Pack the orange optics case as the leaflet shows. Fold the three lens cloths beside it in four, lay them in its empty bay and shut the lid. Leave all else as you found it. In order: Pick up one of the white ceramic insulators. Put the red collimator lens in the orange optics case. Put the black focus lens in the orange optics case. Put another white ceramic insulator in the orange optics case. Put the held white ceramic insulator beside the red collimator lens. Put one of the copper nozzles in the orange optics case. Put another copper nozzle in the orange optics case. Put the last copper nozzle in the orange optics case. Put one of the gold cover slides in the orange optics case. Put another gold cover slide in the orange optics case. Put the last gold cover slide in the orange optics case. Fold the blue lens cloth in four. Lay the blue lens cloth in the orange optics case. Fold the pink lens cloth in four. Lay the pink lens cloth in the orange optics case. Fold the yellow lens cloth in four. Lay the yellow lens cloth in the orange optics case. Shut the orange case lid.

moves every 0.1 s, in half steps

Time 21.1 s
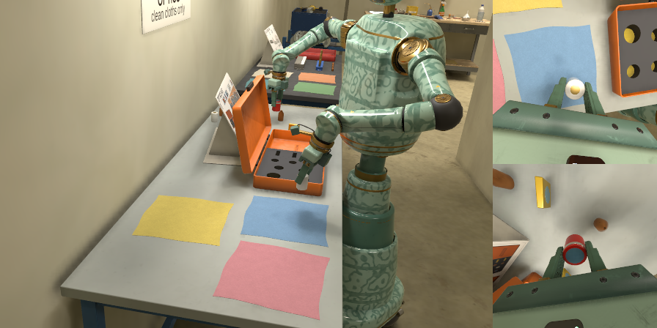C523 R543657787500600501560500580039e601565810 L545651572471594518553500585033e627583538

R518502402498480499500e475504496
R520500402498478499500
R523500404498476499500
R528500404500476500500
R528500404500474500500
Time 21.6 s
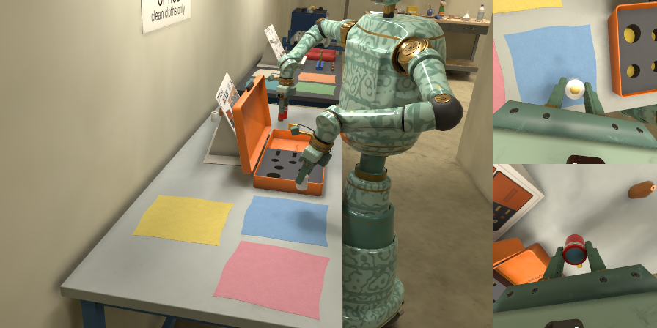C523 R549657761499600501542500591039e591566808 L545651572471594518553500585033e627583538

R526500403498472499500
R521500403498472499500
R517498403500472500500e413516463
R511498403500472500500e403514452
R504498402500470500500e401518439
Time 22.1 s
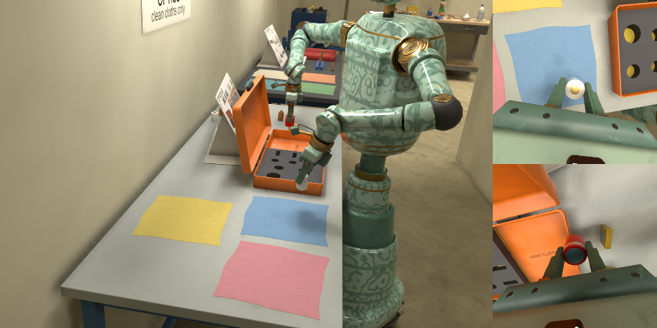C523 R553657734500600501516499599039e569571799 L545651572471594518553500585033e627583538

R500498402498470499500e404518428
R498498401498472499500e409516419
R498498401497476501500e414508408
R498498401499478502500
R500498402500480500500
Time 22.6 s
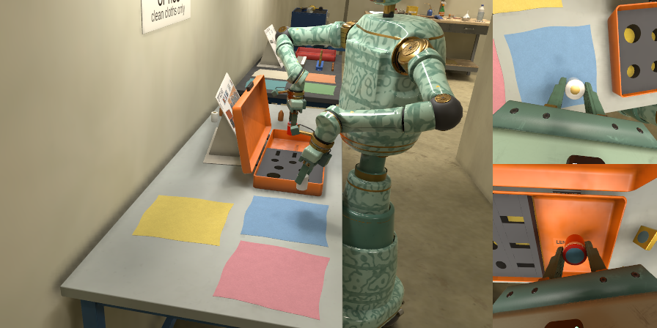C523 R553657710499600500494500600039e544574775 L545651572471594518553500585033e627583538

R503500401498482499500
R503500401498484499500
R504498403500484500500
R504498402499486502500
R504498402497488501500
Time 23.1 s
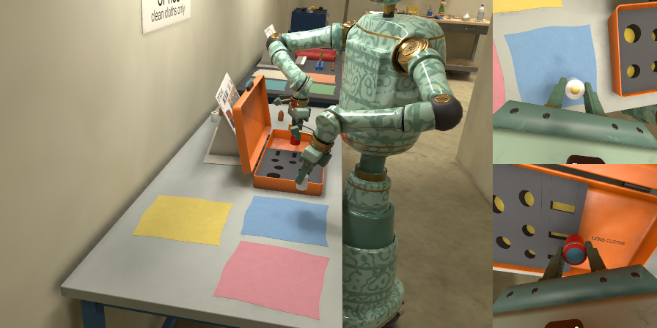C523 R553658680499600500477499597039e533578747 L545651572471594518553500585033e627583538

R504498402498488499500
R504498403498486499500
R504500402499486502500
R503500401499486502500e511510407
R503498401497486501500e517512412
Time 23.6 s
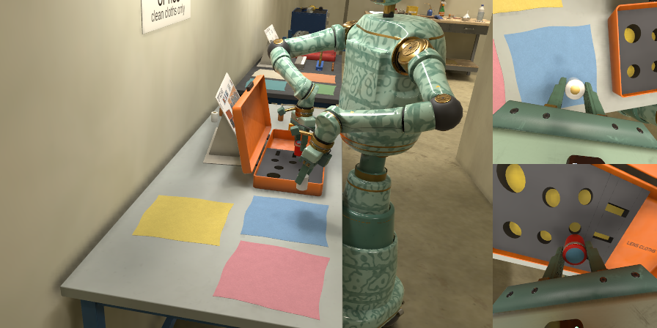C523 R554658653500600501465499594039e533580720 L545651572471594518553500585033e627583538

R504498403497488501500
R504500403499488502500
R502500403500486500500
R502500403498486499500e541516418
R502504407497488501500e546520425
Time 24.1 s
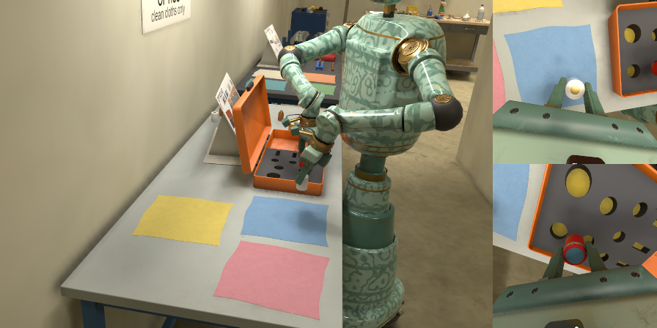C523 R555659626501600501454500589039e542582696 L545651572471594518553500585033e627583538

R500518433497490501500
R500528460
R497530483499498502500
R497524496
R497514501
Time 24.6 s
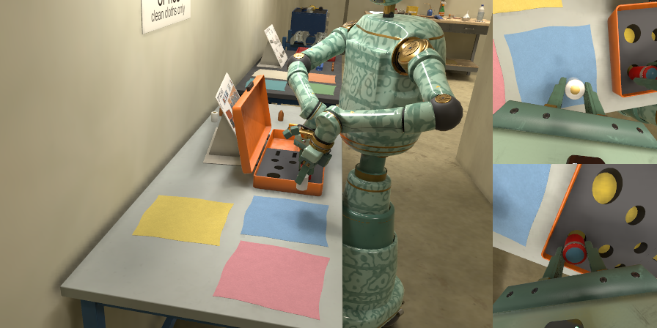C523 R555665618500600500450500587039e550587686 L545651572471594518553500585033e627583538

hold
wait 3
R501498503
hold
R501498503
R499498502
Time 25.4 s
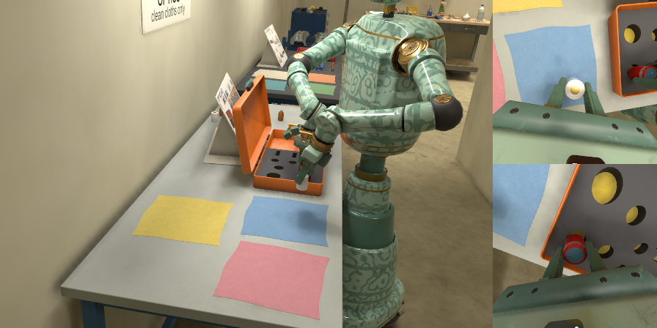C523 R555666618500600500450500587039e550587686 L545651572471594518553500585033e627583538

hold
hold
R495496502
R490496502
hold
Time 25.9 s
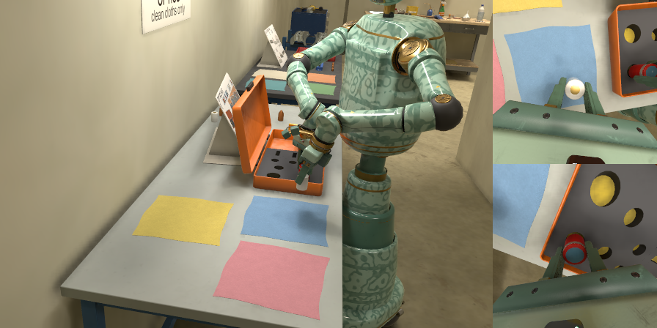C523 R554665618500600500450500587039e550587686 L545651572471594518553500585033e627583538

hold
R500498500
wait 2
R502504501
R502510501
R502512501
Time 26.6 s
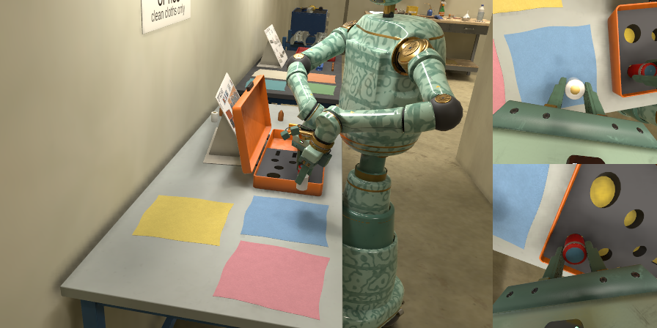C523 R554666618500600500450500587039e550588686 L545651572471594518553500585033e627583538

R500510500
R500510500
R502510501
R502512501
R499510502
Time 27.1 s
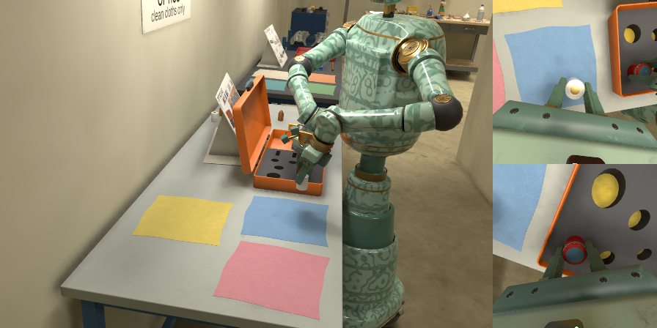C523 R554670618500600500450500587039e551590686 L545651572471594518553500585033e627583538

R499504502
hold
hold
R500500500499500502519
hold
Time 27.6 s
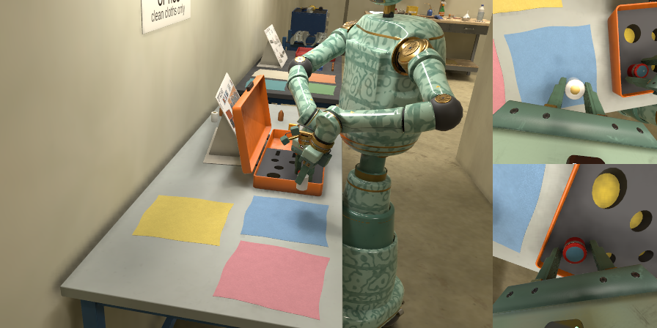C523 R554671618499600500450500587056e552590686 L545651572471594518553500585033e627583538

R502488501500500500500
R502470501
R501452503
R501442512500502500528
R500452540500506500500
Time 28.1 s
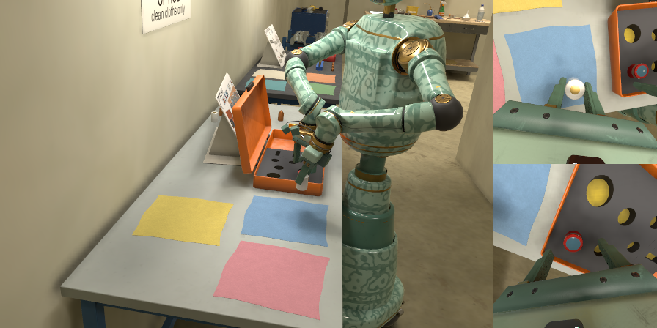C523 R554661619499600500451500587085e548584688 L545651572471594518553500585033e627583538

R498470571501508498500e454486566
R499486591501512498500e454496584
R497496599500514500500e459498591
R497502604500514500500e465498592
R499504605501514498500e471500593
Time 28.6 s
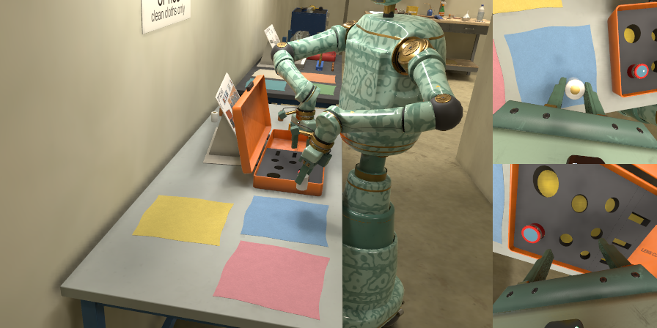C523 R553657642499600499461501592086e536582710 L545651572471594518553500585033e627583538

R499504605501514498500e479500595
R497504604503514499500e487498594
R499502605503514499500e493496595
R499504605501514498500
R497504604501514498500
